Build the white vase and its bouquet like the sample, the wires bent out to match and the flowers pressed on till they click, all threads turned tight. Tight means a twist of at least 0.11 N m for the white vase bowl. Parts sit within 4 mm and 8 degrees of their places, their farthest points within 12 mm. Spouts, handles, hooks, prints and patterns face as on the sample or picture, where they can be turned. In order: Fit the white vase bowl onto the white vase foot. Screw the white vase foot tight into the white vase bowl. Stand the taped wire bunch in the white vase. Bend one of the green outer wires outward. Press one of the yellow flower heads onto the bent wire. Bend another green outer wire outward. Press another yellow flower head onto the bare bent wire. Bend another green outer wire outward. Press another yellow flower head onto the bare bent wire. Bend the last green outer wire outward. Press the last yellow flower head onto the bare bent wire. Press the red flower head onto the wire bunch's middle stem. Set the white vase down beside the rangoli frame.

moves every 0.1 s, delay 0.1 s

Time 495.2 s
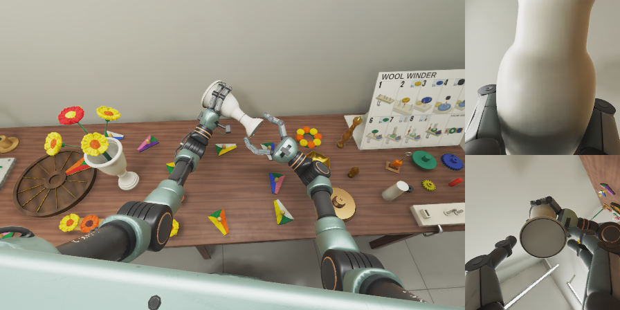C556 R519645372424479562439556444083t500449645i512550647m488549647e558627262 L494633404548464580508593537045t500534643i512476645m488470645e452621286

hold
R500499498
hold
R502499497
R506500494
R510501490
R514501487501500499500 L500497498500500500500
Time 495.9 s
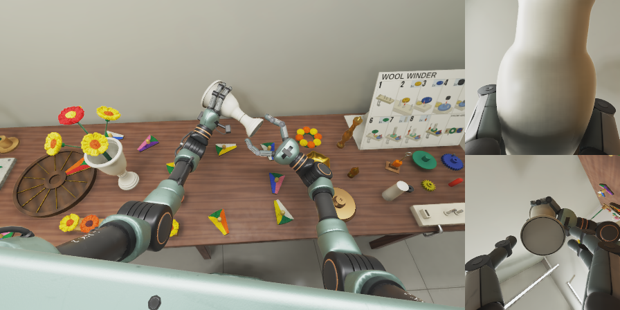C556 R521645371424479562439556444083t500449645i512550647m488549647e558627261 L494633404548464580508593537045t500534643i512476645m488470645e452621286

R516500484503500497500 L499494497501500501500
R513496485507500494500 L498487496505500503500
R509492487512501491500 L496480493509500505500
R504485492517501486500 L494472488513501507500
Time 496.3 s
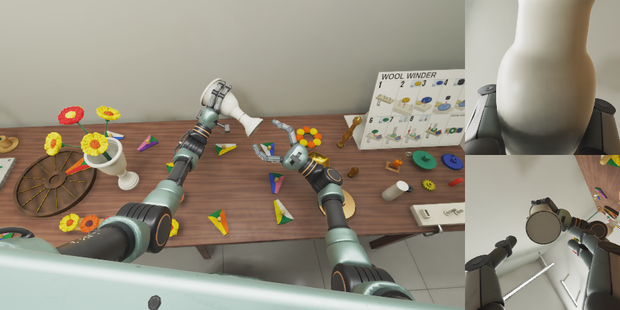C556 R527645365423480561443563448083t500449645i512550647m488549647e562629256 L493630404549461578504590542045t500534643i512476645m488470645e451621286

R499480494520501482500 L493466483516501510500
R495477496523502480500 L493463477520501512500
R493477496524502479500 L494464470522501514500
R493476496526502478500 L496469463523502516500
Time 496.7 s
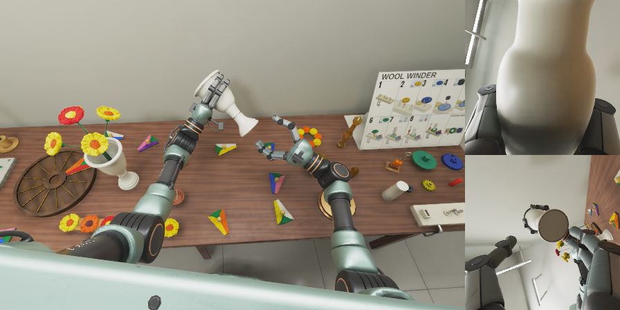C556 R526637363420483557462589473083t500449645i512550647m488549647e563629253 L491616395558451566491576564045t500534643i512476645m488470645e447624281

R494476496526502479500 L498475458522503516500
R496478495525502479500 L500484454520503516500
R496478494525503478500 L501490450519503516500
R497479494525503478500 L502497448518504515500
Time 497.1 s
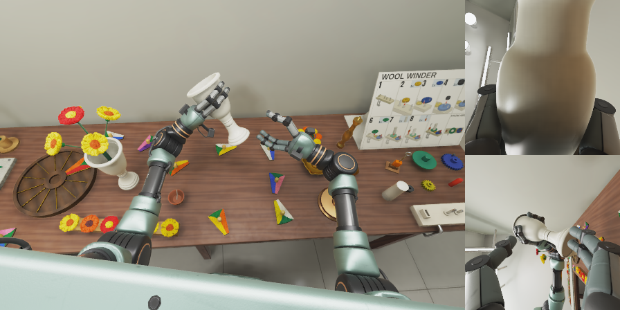C556 R524628362417489554493599510083t500449645i512550647m488549647e563630251 L491607377572450548478549584045t500534643i512476645m488470645e441628272

R498480493525503479500 L503502447516505515500
R499482493525503479500 L504507448513505514500
R500482492525503478500 L505510447512505513500
R501482492524502478500 L504511448510505512500
